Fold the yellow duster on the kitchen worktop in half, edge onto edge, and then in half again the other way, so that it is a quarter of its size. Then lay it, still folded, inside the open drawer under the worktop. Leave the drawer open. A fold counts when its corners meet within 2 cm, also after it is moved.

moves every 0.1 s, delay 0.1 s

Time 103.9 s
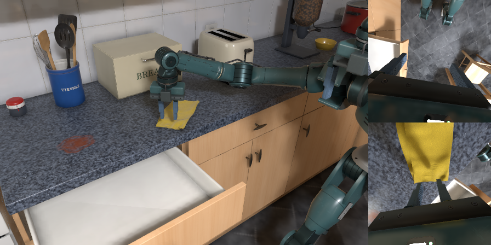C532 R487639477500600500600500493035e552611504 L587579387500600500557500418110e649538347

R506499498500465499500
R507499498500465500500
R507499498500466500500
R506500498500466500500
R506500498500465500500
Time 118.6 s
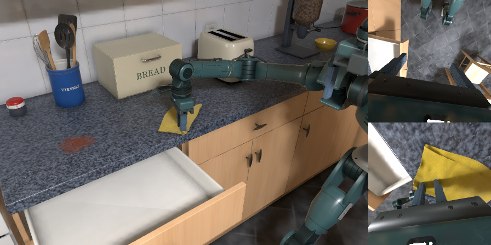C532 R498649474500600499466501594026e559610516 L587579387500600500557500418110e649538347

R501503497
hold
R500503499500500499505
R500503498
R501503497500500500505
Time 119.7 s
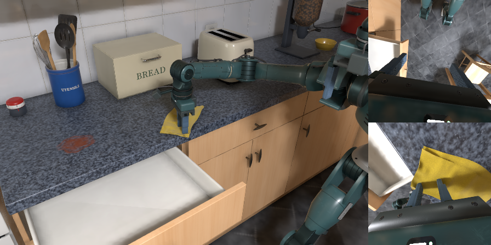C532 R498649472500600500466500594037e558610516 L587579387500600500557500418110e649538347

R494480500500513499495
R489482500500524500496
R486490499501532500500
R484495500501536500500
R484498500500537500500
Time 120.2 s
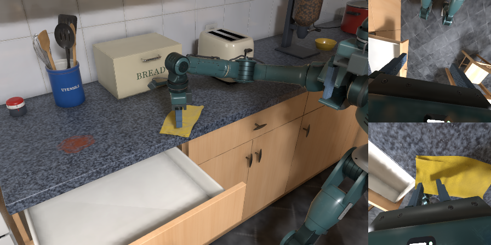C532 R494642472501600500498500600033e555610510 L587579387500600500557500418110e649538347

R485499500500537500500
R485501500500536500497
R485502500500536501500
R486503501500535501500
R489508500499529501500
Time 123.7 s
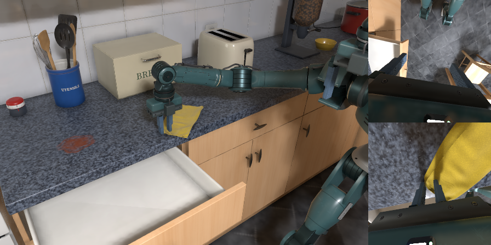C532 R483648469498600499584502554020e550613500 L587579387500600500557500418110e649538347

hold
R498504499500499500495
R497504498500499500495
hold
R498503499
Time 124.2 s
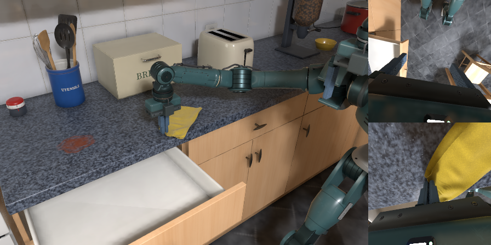C532 R482648468498600499584502554003e549613498 L587579387500600500557500418110e649538347

R499503500
hold
hold
R504492504501493499500
R508481508501485498500
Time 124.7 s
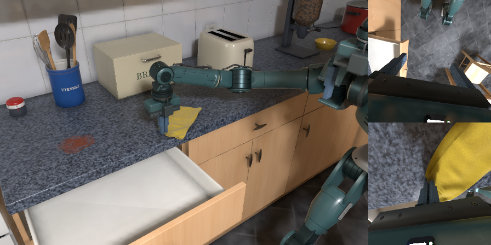C532 R482648468498600499583502555003e549613498 L587579387500600500557500418110e649538347

R512475512500482498500
R514477514500483499500
R509486510500490500500
hold
R500500500
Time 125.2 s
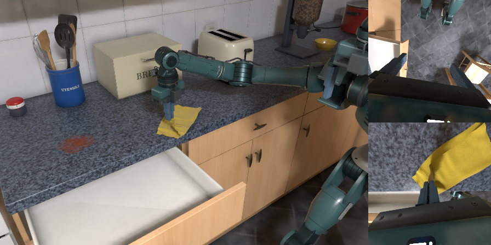C532 R487638474500600500567500575003e551610503 L587579387500600500557500418110e649538347

R500500500
R500501500500501500500
R496505497500506500500
R493510494500511500500
R491514493500513500500
R491515494501513500500
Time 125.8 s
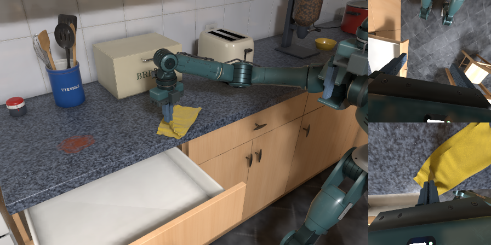C532 R485640472500600500573500569003e550610502 L587579387500600500557500418110e649538347

R493515495501511500500
R494513496500510500500
R496508498
hold
hold
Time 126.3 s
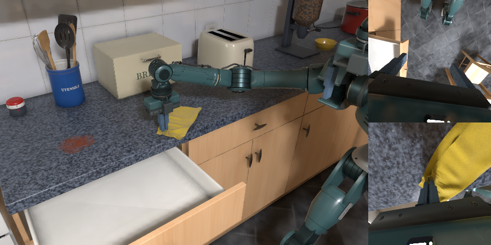C532 R482647470501600500584499554003e549612497 L587579387500600500557500418110e649538347

R496501497501500499521
R492502495502500498500
hold
R498499499
R500499501
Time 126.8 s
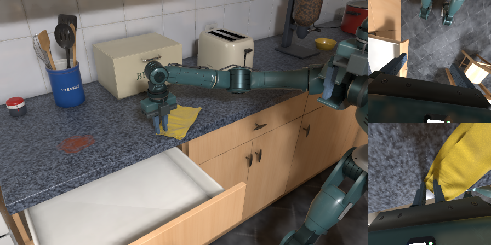C532 R480648468502600502584497554023e547611493 L587579387500600500557500418110e649538347

hold
hold
R500500500
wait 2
R500501500
R500503500
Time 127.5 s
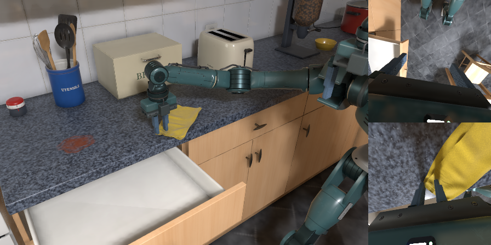C532 R480647468502600502584497554024e547611493 L587579387500600500557500418110e649538347

R500504500
R500504500
R500500500
hold
hold
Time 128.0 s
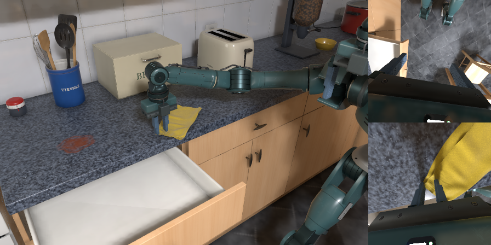C532 R480648468502600502584497554024e547611493 L587579387500600500557500418110e649538347

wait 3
R500502500
hold
R500502500500500499500
hold
hold
R500503500
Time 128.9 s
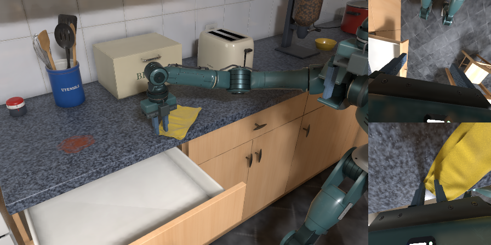C532 R480648468503600502584497554024e547611492 L587579387500600500557500418110e649538347

R500503500500501500493
R501503501
R502503502501500499490
R503503503501500498500
R503503502501500498493
R504503502501500498493
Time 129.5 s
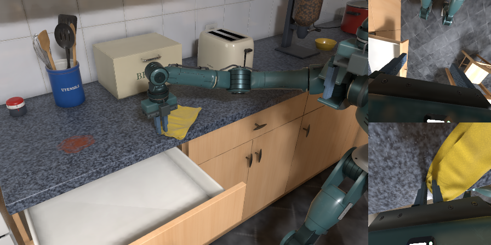C532 R480648469503600502585496553009e547612493 L587579387500600500557500418110e649538347

R504503503501500497500
R503503503502500497500
R502503502502500497500
R501502501
hold
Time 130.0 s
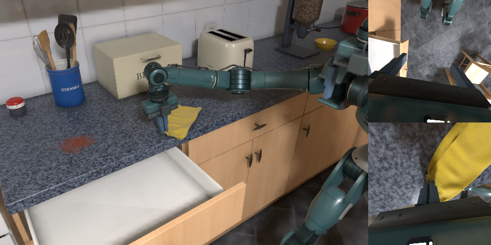C532 R482648470507600505584491553004e547611492 L587579387500600500557500418110e649538347

R500502501500500500495
hold
R500502500
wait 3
R501497501499498501500
R503492502498496503500
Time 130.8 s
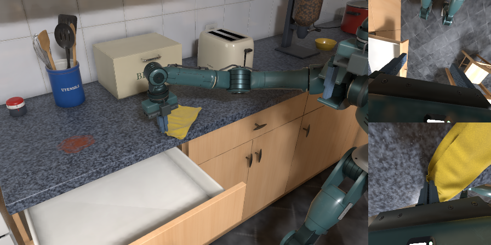C532 R482648470507600505584491553002e547611492 L587579387500600500557500418110e649538347

R504488502497495505500
R504488501497495505500
R502492501498497503500
hold
hold
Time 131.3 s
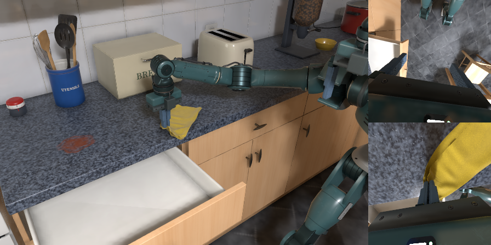C532 R484643471500600501580499559002e549611499 L587579387500600500557500418110e649538347

hold
R506493504500493500500
R511486510500486500500
R513484514499484500500e509493520
R514486514499484500500e510490522
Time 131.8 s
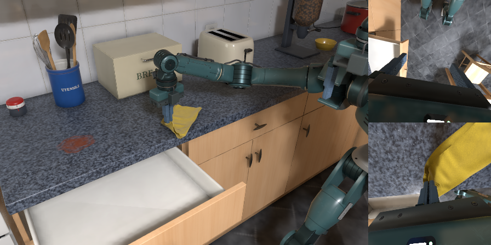C532 R487639473500600500572500570002e551611502 L587579387500600500557500418110e649538347

R514488516500484501500e510491522
R514489518500484501500
R513492520500484501500
R511495521501484501500
R509497522501484501500
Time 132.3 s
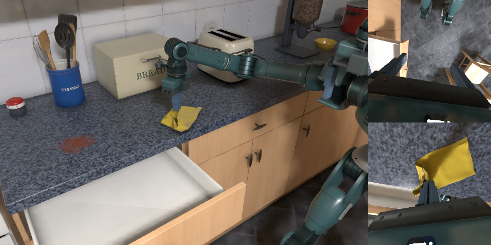C532 R494634483498600500548501588002e557607514 L587579387500600500557500418110e649538347

R508498520501485501500
R505500513500491501500
R501500504500497500500
R500500500
hold
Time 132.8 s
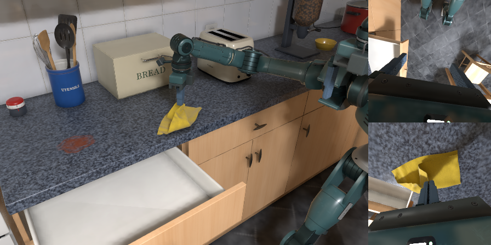C532 R496633490497600501532500595002e562605521 L587579387500600500557500418110e649538348

hold
hold
hold
R496500489500508501500
R491500479499516501500
R488502475499518500500
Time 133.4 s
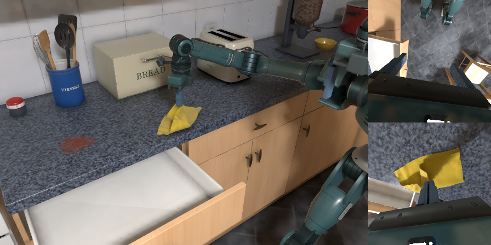C532 R495633487496600501539501592002e561605520 L587579387500600500557500418110e649538348

R488504477499518498500
R488509479500518498500
R487513481500519498500
R487517483500519499500
R488519485500517500500
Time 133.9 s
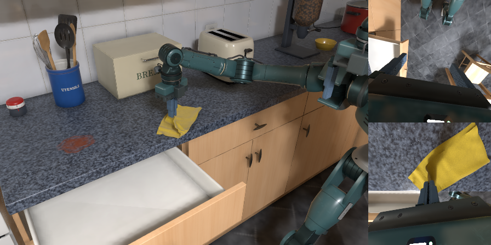C532 R489638475500600500569500573002e553609508 L587579387500600500557500418110e649538348

R493513492500510500500
R497505498
hold
R500500500500500500500
R500500499500501500500
R497505498500504500500
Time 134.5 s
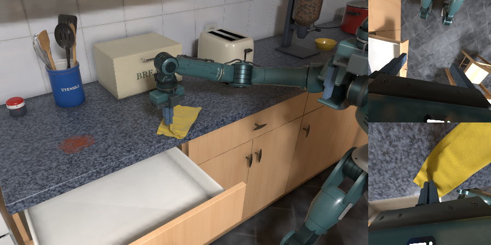C532 R486642472500600500577500563002e551610503 L587579387500600500557500418110e649538347

R494510497500507500500
R493512496500508500500
R493511496500507500514
R495506496500504500500
R496502498500502500529
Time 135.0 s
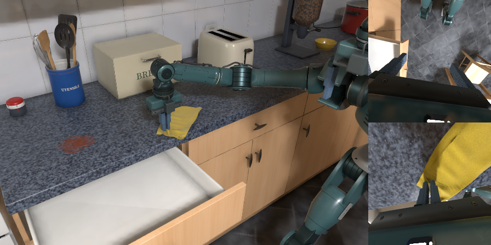C532 R483647470500600500584500554010e550612500 L587579387500600500557500418110e649538347

R496500497500500499500
R496500497501500498500
hold
R499500499
R500500500
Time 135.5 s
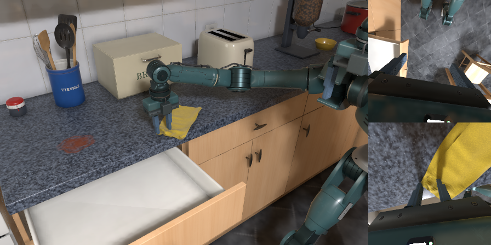C532 R481647469502600501585498553035e548611496 L587579387500600500557500418110e649538347

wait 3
R500501500
R500502500
R500503500
R500503500
R500503500
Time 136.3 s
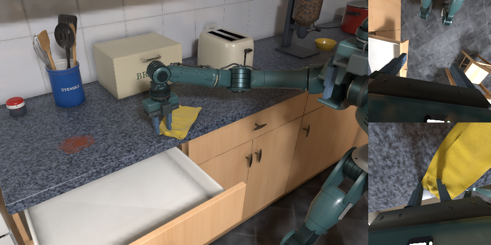C532 R481648469502600501585498553035e548611496 L587579387500600500557500418110e649538347

R500503500
R500504500
R500500500
hold
hold
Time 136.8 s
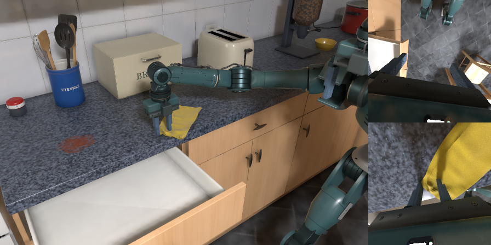C532 R481648469502600501585498553035e548612496 L587579387500600500557500418110e649538347

hold
hold
hold
R500502500
R500503500
R500503500
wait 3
R500504500500500500500
hold
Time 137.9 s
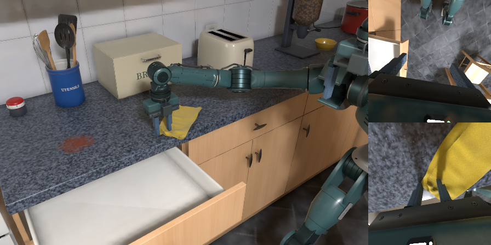C532 R481648469501600501585498553035e548612496 L587579387500600500557500418110e649538347

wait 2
R500504500500500500492
R500504500500500500490
R500504500500500499490
R499504500500500499494
hold
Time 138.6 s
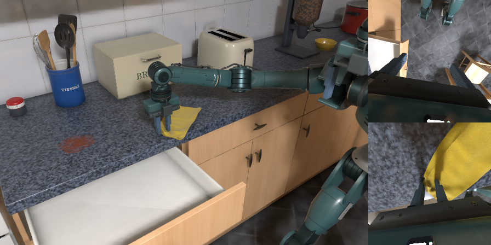C532 R481648469501600501585499553025e548612496 L587579387500600500557500418110e649538347

hold
hold
R500504500500500500492
hold
hold
hold
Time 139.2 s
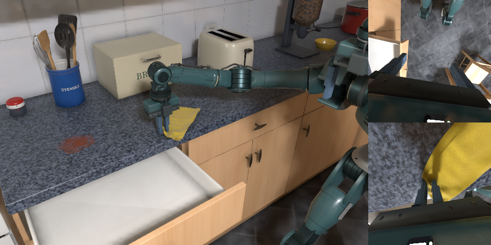C532 R481648469501600501585499553013e548612496 L587579387500600500557500418110e649538347

R499504500500500500495
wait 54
R500503500
hold
hold
R503490503500493500500
R507479507500487500500
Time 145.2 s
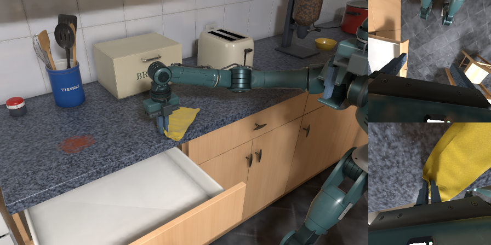C532 R482648469501600501584499554007e549612496 L587579387500600500557500418110e649538347

R510474511499484501500
R513476514499482501500
R514481517500481501500
R514486519500481501500
R513491521500481501500
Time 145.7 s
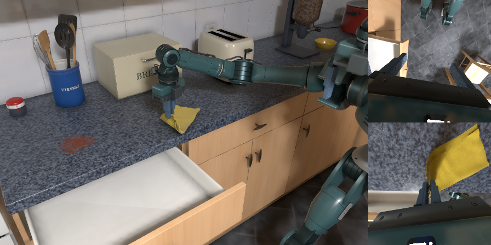C532 R488636476499600500562500579007e552609505 L587579387500600500557500418110e649538347

R512494522500481501500
R510497523501482501500
R509499522501483501500
R505500513500489501500
R502500504
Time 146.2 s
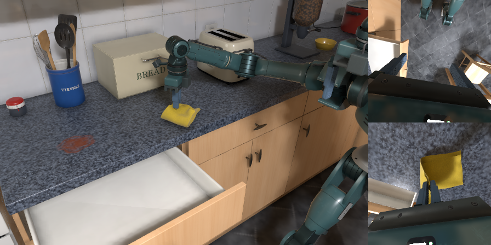C532 R493634488497600501533500595007e559607517 L587579387500600500557500418110e649538347

hold
hold
hold
R502505509500493498500
R505510518500485497500
R505513523500483498500
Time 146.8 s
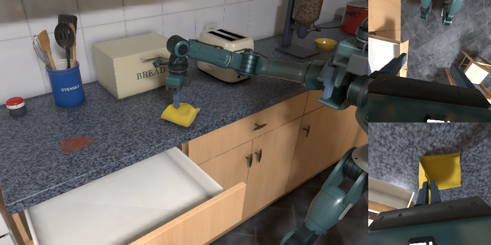C532 R494635490498600500527500596007e560606518 L587579387500600500557500418110e649538348

R504514522500483499500
R502515519500485500500
R500515517501488500500
R499514514501490500500
R499512511500492500500
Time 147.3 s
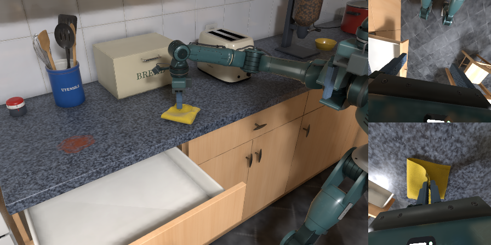C532 R495643501500600500498500600007e565605524 L587579387500600500557500418110e649538347

R499507506500496500495
R500502502500499500500
hold
R500500500
hold
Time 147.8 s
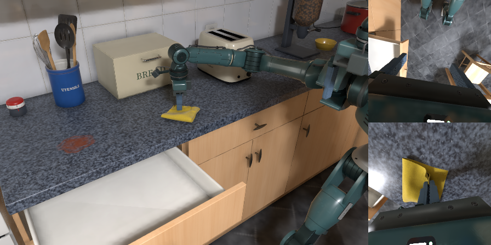C532 R495646504500600500491500600003e566605526 L587579387500600500557500418110e649538347

hold
R500500500500500500515
R499500501500500500531
R499500502
R499500502500500500520
R498500503500502500500
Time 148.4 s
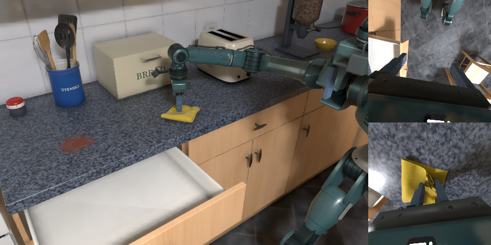C532 R495646504500600500491500600032e566605525 L587579387500600500557500418110e649538347

R498500503500503500500
hold
hold
hold
R500500504500500500516
R500500508500500500532
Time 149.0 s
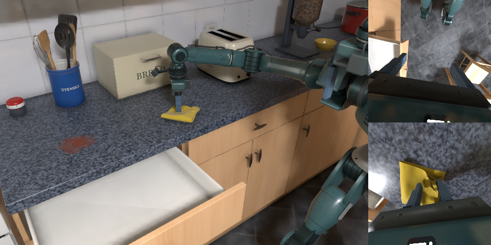C532 R494646505500600500494500600038e566605525 L587579387500600500557500418110e649538347

R500500510
R499500509
R499500505
hold
hold
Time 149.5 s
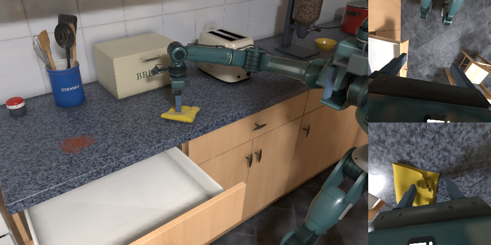C532 R494646509500600500494500600070e566605526 L587579387500600500557500418110e649538347

R500491500
R500483499500501500485
R500485496500503500500
R499494494500505500472
R498498493500505500500
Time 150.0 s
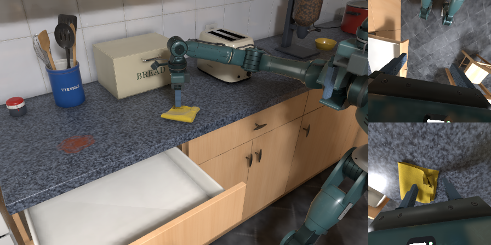C532 R494641508500600500497500600057e565604525 L587579387500600500557500418110e649538347

R498499493500505500477
R498500493500505500500
R498500493500505500500
hold
hold
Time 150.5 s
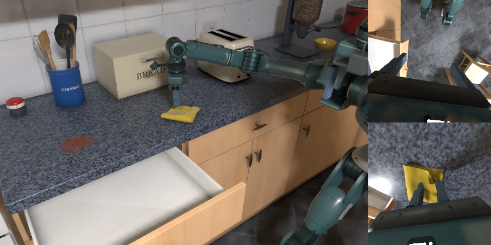C532 R493640504500600501506499600029e563605523 L587579387500600500557500418110e649538347

hold
R500504499499493500496
R500508498499487500500
R500511499500490500500
R500512500500496500500
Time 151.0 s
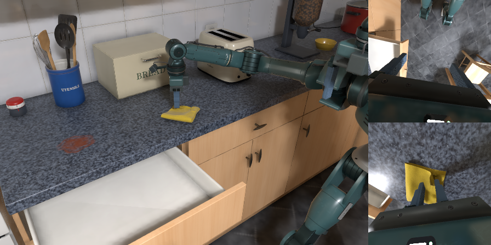C532 R493643504500600500495500600025e564606523 L587579387500600500557500418110e649538347

R500508500
R500503500
hold
hold
R500501500500499500500
R500503499
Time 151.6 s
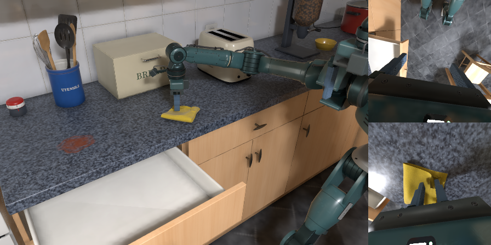C532 R493646504500600500493500600025e564606524 L587579387500600500557500418110e649538347

R500504499
R500503500
R500503500
R500503500
R500503500
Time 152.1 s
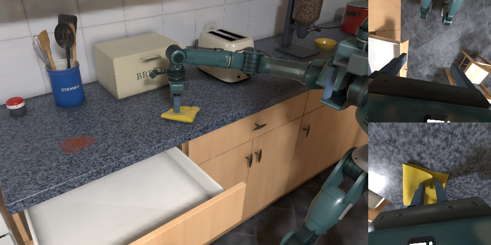C532 R493647504500600500492500600025e564606524 L587579387500600500557500418110e649538347

R500503500
R500504500
R500504500
R500500500
hold
